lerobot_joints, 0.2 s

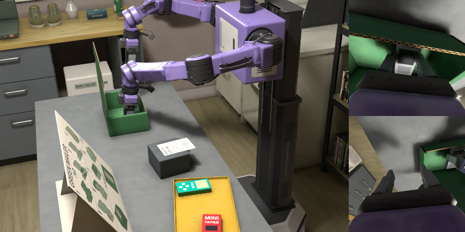R joints 99 49 89 106 -54 -108 92, 516 -184 169, 14 0 -99, 2 100 1, 70. L joints 90 18 74 77 -70 -83 84, 581 45 21, 15 -1 -99, 3 100 0, 55. Torso joints 721. Base. Camera 808 1725 923, -21 -86 -47, -96 27 -5
{"right_j1.pos": 99.2, "right_j2.pos": 49.2, "right_j3.pos": 88.6, "right_j4.pos": 105.5, "right_j5.pos": -54.3, "right_j6.pos": -108.5, "right_j7.pos": 92.1, "right_grip.pos": 74, "left_j1.pos": 90.5, "left_j2.pos": 17.7, "left_j3.pos": 74.4, "left_j4.pos": 77.0, "left_j5.pos": -69.8, "left_j6.pos": -83.4, "left_j7.pos": 83.5, "left_grip.pos": 59, "t1.pos": 721.4, "forward.pos": 0.0, "left.pos": 0.0, "turn_left.pos": 0.0}

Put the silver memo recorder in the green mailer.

{"right_j1.pos": 99.2, "right_j2.pos": 49.2, "right_j3.pos": 88.6, "right_j4.pos": 105.5, "right_j5.pos": -54.3, "right_j6.pos": -108.5, "right_j7.pos": 92.1, "right_grip.pos": 74, "left_j1.pos": 90.6, "left_j2.pos": 17.7, "left_j3.pos": 74.5, "left_j4.pos": 77.0, "left_j5.pos": -69.7, "left_j6.pos": -83.5, "left_j7.pos": 83.5, "left_grip.pos": 75, "t1.pos": 721.5, "forward.pos": 0.0, "left.pos": 0.0, "turn_left.pos": 0.0}
